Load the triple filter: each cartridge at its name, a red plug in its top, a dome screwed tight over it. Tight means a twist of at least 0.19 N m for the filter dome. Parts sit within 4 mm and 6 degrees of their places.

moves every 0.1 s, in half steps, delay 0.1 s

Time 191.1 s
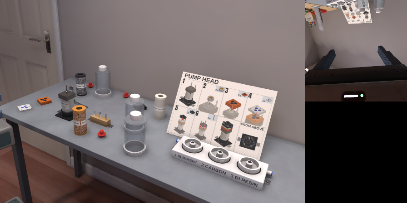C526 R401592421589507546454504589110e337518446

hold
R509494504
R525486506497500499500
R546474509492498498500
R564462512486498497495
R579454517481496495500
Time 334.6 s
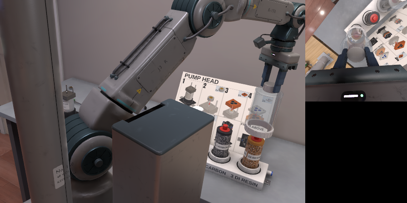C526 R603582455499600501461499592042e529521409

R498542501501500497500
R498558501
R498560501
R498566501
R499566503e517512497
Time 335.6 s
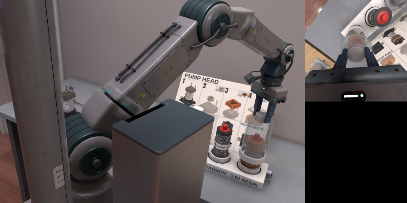C526 R604612456501600500461500592042e534525408

R499514498
R498506501
R498504501
R500502500
hold
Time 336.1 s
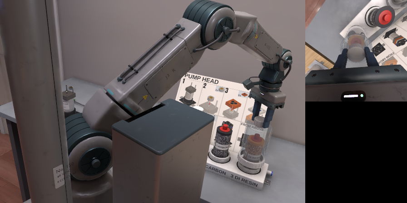C526 R603615456501600501462500592042e535526408

hold
hold
R499502498
R499508498
R499512498
R500514500
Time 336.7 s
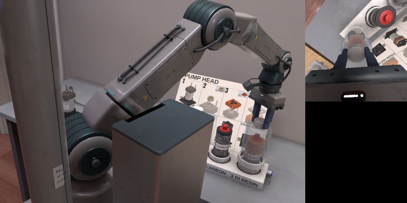C526 R603617456501600501462500592042e536527408

R500516500
R497514499
R497516499
hold
hold
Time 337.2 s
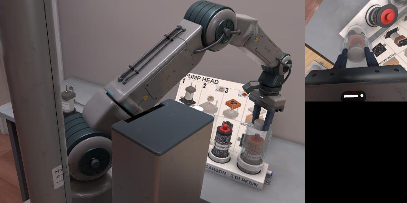C526 R604618456502600502462499592043e536527408

hold
R494514499498544501500
R494516499499588503500
R502504499500606500500
R502504499500610500500
R501504497500610500500
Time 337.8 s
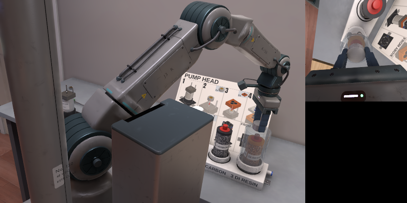C526 R603619456502600501522499598043e533528413

R501504497500610500500
R501504497500610500500
R501502494500610500500
R501502494500610500500
R501502494500610500500
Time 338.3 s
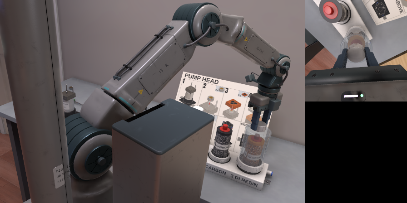C526 R603619457501600501595499533043e529529419

R501502494500608500500
R500502493500608500500
R500502493500610500500
R500500493498610501500
R500500493498610501500
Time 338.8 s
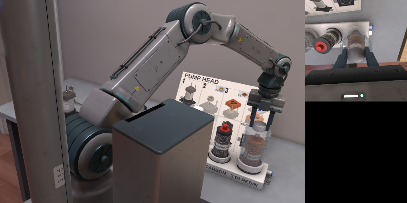C526 R604620457502600502578500437043e526531425

R500500493498610501500
R500500493500610500500
R499500494500610500500
R499498494500610500500
R499498494500608500500
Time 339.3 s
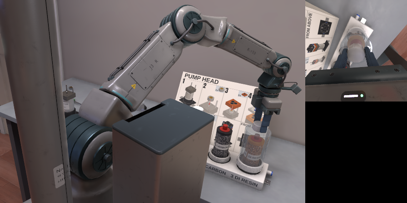C526 R604620456502600501488501401043e522535432

R499498494500608500500e487520525
R499498494502610499500
R500498496502610499500
R501496494502610499500
R501496494502610499500
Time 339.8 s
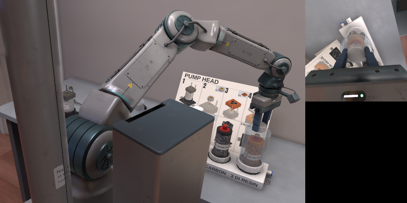C526 R604620456501600501409501458043e520540437

R502496496502610499500
R502496496501610497500
R502496496499610498500
R502494496499608498500e491522520
R504494495501608497500
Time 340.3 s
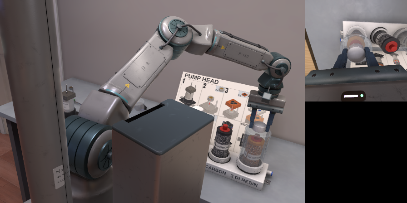C526 R603620456501600501416500555043e517545442

R504494495501610497500
R504494495499604498500
R504494495500566500500
hold
R506492494
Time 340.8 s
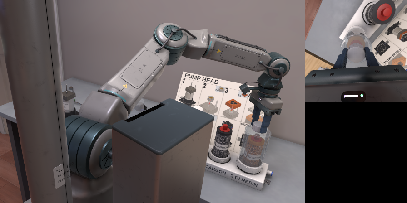C526 R603620456501600501480499598043e516548445

hold
R506494494501500497513
hold
hold
hold
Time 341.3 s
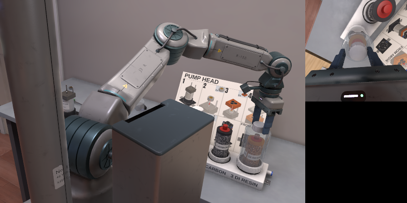C526 R604620455502600501480499598056e516548445

R498500501500494500500
R498500501498456501500e502500499
R498500501498414501500
R498500501500394500500
R500496500500392500500
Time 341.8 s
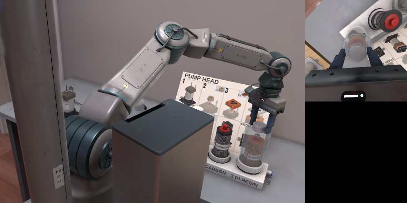C526 R604620456501600501433500575056e517546443

R500496500500392500500
R500498500500392500500e506484487
R499500498498392501500
R500500500497392499500
R500500500500392500500
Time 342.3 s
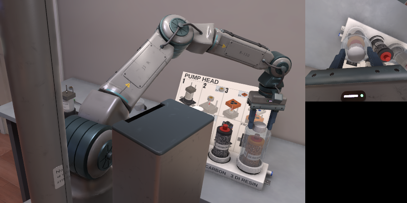C526 R604619456501600500401501483056e519541439

R499500498500392500500
R500498500500392500500
R500500500500392500500
R500500500500392500500
R500500500498392501500
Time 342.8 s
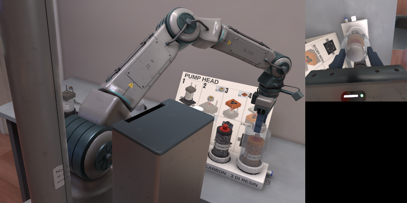C526 R604619456501600501462502407056e522535433

R498498501498392501500
R498500501500392500500
R500500500500392500500e508488483
R500500500500392500500
R498500501500392500500
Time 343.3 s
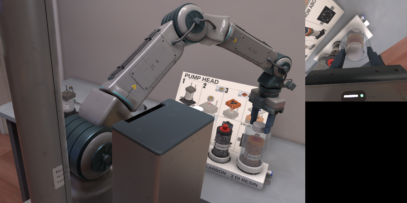C526 R604619456501600501558500419056e525532427

R499500498500392500500
R500500500499392498500
R499500503499392498500
R498500501498392501500
R500498500498392501500
